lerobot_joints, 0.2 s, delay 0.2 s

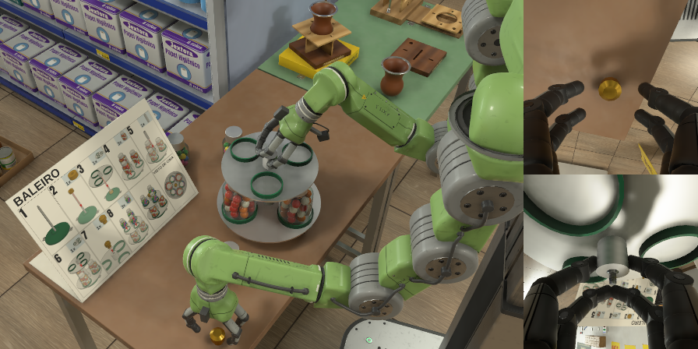R joints -9 -17 25 117 150 110 47, 498 -107 225, 56 19 -81, -31 95 0, 26, tips 19 -19 147, 18 24 147, -18 5 142, -18 -5 142. L joints 12 5 13 85 133 130 118, 482 279 68, 0 0 -100, -100 6 0, 60, tips 18 38 146, 18 -38 146, -18 -38 146, -18 38 147. Torso joints 815. Base. Camera 206 823 1197, 21 -65 -73, -95 -31 0
{"right_j1.pos": -8.9, "right_j2.pos": -16.8, "right_j3.pos": 25.3, "right_j4.pos": 117.5, "right_j5.pos": 150.0, "right_j6.pos": 110.1, "right_j7.pos": 46.9, "right_grip.pos": 21, "right_thumb_x.pos": 18.7, "right_thumb_y.pos": -18.8, "right_thumb_z.pos": 146.7, "right_index_x.pos": 18.4, "right_index_y.pos": 23.6, "right_index_z.pos": 146.9, "right_middle_x.pos": -18.4, "right_middle_y.pos": 5.3, "right_middle_z.pos": 141.6, "right_ring_x.pos": -18.4, "right_ring_y.pos": -4.6, "right_ring_z.pos": 141.7, "left_j1.pos": 11.6, "left_j2.pos": 5.3, "left_j3.pos": 13.1, "left_j4.pos": 84.8, "left_j5.pos": 133.5, "left_j6.pos": 129.7, "left_j7.pos": 118.5, "left_grip.pos": 48, "left_thumb_x.pos": 18.3, "left_thumb_y.pos": 38.3, "left_thumb_z.pos": 146.2, "left_index_x.pos": 18.4, "left_index_y.pos": -38.1, "left_index_z.pos": 146.1, "left_middle_x.pos": -18.4, "left_middle_y.pos": -38.4, "left_middle_z.pos": 146.4, "left_ring_x.pos": -18.4, "left_ring_y.pos": 38.2, "left_ring_z.pos": 146.7, "t1.pos": 814.9, "forward.pos": 0.0, "left.pos": 0.0, "turn_left.pos": 0.0}

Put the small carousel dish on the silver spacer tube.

{"right_j1.pos": -8.8, "right_j2.pos": -17.3, "right_j3.pos": 24.5, "right_j4.pos": 118.1, "right_j5.pos": 151.3, "right_j6.pos": 107.9, "right_j7.pos": 47.7, "right_grip.pos": 23, "right_thumb_x.pos": 18.7, "right_thumb_y.pos": -19.8, "right_thumb_z.pos": 146.7, "right_index_x.pos": 18.4, "right_index_y.pos": 24.7, "right_index_z.pos": 146.9, "right_middle_x.pos": -18.4, "right_middle_y.pos": 6.5, "right_middle_z.pos": 141.7, "right_ring_x.pos": -18.4, "right_ring_y.pos": -5.7, "right_ring_z.pos": 141.9, "left_j1.pos": 11.6, "left_j2.pos": 6.8, "left_j3.pos": 9.2, "left_j4.pos": 82.2, "left_j5.pos": 138.6, "left_j6.pos": 121.1, "left_j7.pos": 124.2, "left_grip.pos": 26, "left_thumb_x.pos": 18.3, "left_thumb_y.pos": 22.9, "left_thumb_z.pos": 146.3, "left_index_x.pos": 18.4, "left_index_y.pos": -23.5, "left_index_z.pos": 146.2, "left_middle_x.pos": -18.4, "left_middle_y.pos": -22.3, "left_middle_z.pos": 146.5, "left_ring_x.pos": -18.4, "left_ring_y.pos": 22.1, "left_ring_z.pos": 146.8, "t1.pos": 814.9, "forward.pos": 0.0, "left.pos": 0.2, "turn_left.pos": 0.0}
